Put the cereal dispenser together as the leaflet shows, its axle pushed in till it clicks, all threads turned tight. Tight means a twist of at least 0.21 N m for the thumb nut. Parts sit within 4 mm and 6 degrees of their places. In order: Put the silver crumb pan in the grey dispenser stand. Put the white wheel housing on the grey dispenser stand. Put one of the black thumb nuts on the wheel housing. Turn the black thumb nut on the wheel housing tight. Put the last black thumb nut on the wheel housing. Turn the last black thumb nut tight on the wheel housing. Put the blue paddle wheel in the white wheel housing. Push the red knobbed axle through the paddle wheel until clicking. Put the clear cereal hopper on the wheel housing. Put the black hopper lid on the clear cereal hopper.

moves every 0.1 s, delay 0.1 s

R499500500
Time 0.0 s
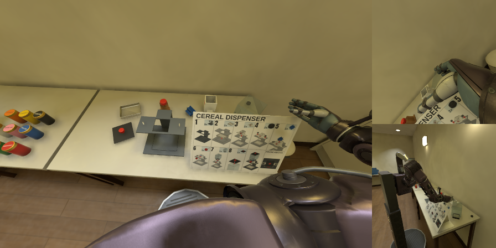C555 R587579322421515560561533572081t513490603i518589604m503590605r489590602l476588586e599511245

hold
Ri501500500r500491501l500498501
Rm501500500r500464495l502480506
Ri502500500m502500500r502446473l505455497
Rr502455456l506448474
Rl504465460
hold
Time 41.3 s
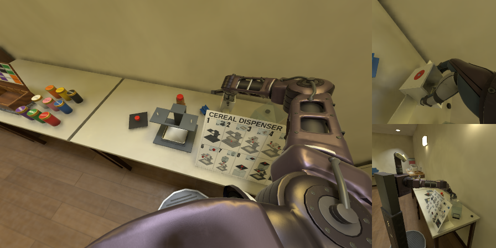C555 R558629382525597493526500597064t513502605i520579606m505579605r492534551l482534546e576558311

hold
hold
R499499499r500501498l500501499
hold
R496493497500498500500
R492484494500495500500e505491498
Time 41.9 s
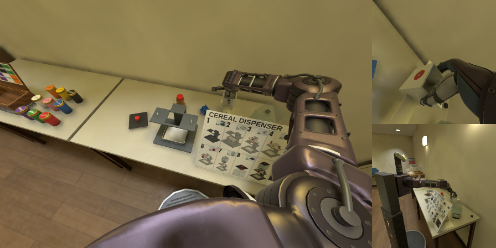C555 R558626382525597493526500597064t513502605i520579606m505578605r492534548l482534544e577557310

R486472491500491500500e509485495
R480460487500487500500e513480492
R475452485500484500500
R473448484500482500500
R473447484500481500500
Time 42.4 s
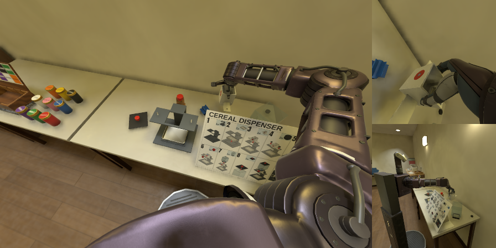C555 R549608377526597499505500600064t513502605i520579606m505578605r492534548l482535543e583548306

R473447483500481500500
R473447483500481500500t501539494r500501499l500501499
R472446484500481500500e502479495
R470449483499481500500e499478497
R466451481499481500500e496478499
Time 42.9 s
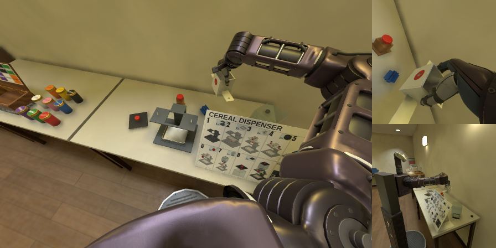C555 R535582370525596508472499596064t512502605i520579606m505578605r492535547l481535543e585538303

R461460477500480500500e494478500
R455470474500479500500e491479502
R450482471500480500500e487484506
R448493470500481500500e484491510
R447498470499481501500e481492512
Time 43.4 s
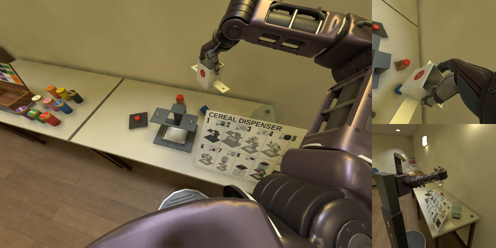C555 R513566358521596516440500580064t512502605i520579606m505578605r492535547l481535543e579529306

R446500469499481501500e478492513
R448503469500481500500e476495514
R449509470500479500500e474497514
R458522475500478501500e480511514
R472539483500478501500
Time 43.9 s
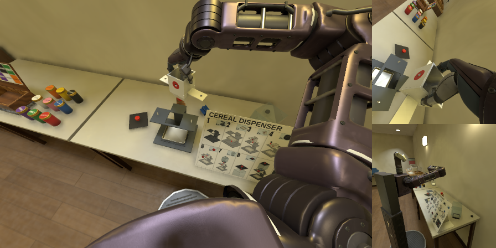C555 R487569343514596522416500554064t512502605i520579606m505579605r492535547l481535543e567528313

R486551491500480501500
R495556497500484500500
R499551499500490500500
R500541499500494500500
R500529498
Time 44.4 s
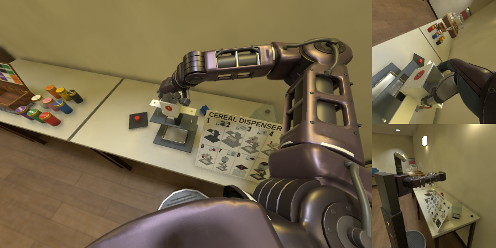C555 R481594339507597525404500528064t512502605i520579606m505578605r492535547l481535543e566543316

R500523498500499500500
R499515499
R499507499
hold
hold
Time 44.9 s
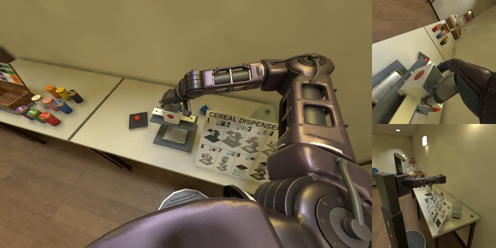C555 R481603339507597525404500527064t512502605i520579606m505578605r492535547l481535543e566548317

hold
R500500499
R500502499499500501500
R500504499
R500505499499501500500
R500506499
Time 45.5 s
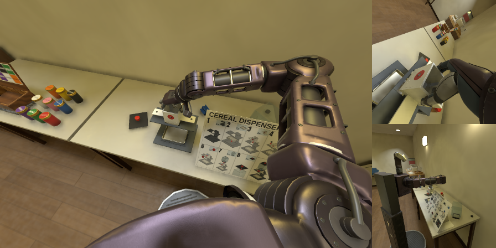C555 R481605339506597524404499527064t512502605i520579606m505578605r492535547l481535543e567549317

R499506499
R499505499e501500500
R499505499
R499505499
R499505498
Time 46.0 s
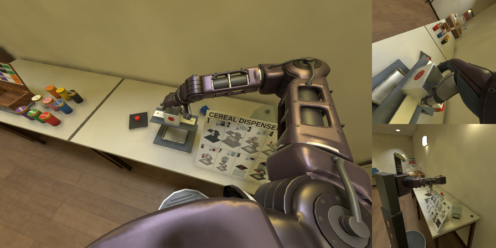C555 R481608340506597524404499528064t512502605i520579606m505578605r492535547l481535543e566550317

R499505498t503539494r500501500
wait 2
R500501499t502530497i499484500m500482498
Rt501510501i500495501m500494500
Rt500499500i500501500m500501500
R499501500500499500500t500497500i500503500m500503500
Rt500496500m500505500
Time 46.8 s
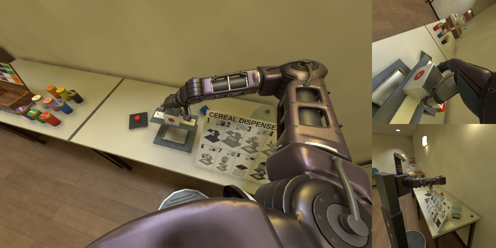C555 R481609339506597524404499527068t512499605i520580606m505580605r492536547l481535543e566551317

R500500499500500500500t501491499i500508499m500511500r500498502l500499503
R500494498t501491498i500508499m500509500r500499503l501498504
R499486498t501492498i500508498m500505500r500498506l501497504
R499476498t500497499i500503499r500499504l501499504
R498470497t500500501i500501500l500500503
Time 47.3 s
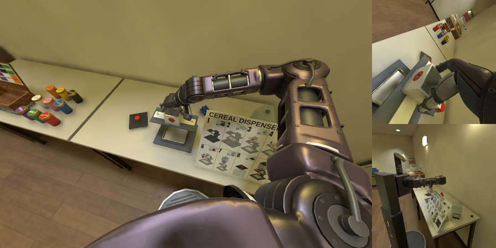C555 R481606339506597524404499527081t513488603i520590604m505590605r492534551l482533547e567549317

R498468497i500499501r500500502
R499473497
R499484498r500500502l500500501
R499494498r500500502
R499499499
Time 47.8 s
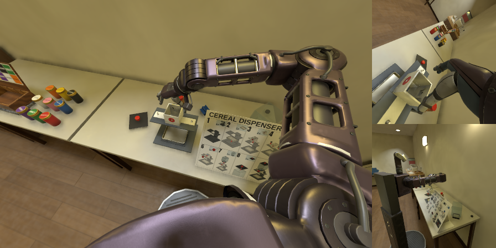C555 R481594338506597524404499527081t513489603i520588605m505590605r492534554l482533549e567543316

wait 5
R499500499
hold
R499500499
hold
hold
B499497504
B496490516
B493479533
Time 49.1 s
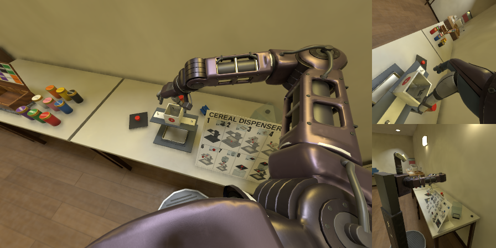C555 R481594338506597524404499527081t513489603i520588605m505590605r492534555l482533550e568543317

B490468549
B489461559
B488458565
B488458565
B488461560
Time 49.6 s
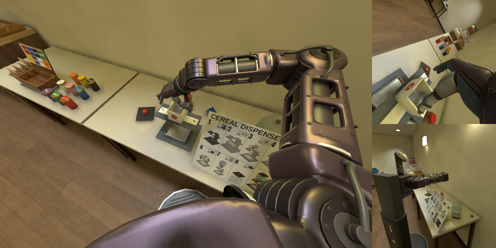C555 R481594338506597524404499527081t513489603i520588605m505590605r492534555l482533550e567543318

B490468548
B493478534
B497489517
hold
hold
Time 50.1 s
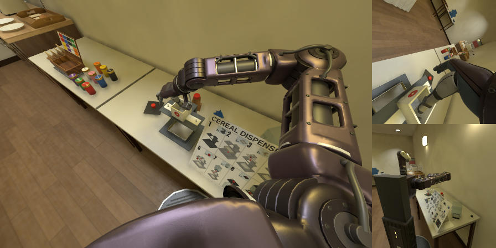C555 R480594338506597524404499527081t513489603i520588605m505590605r492534555l482533550e566543316

hold
hold
hold
hold
hold
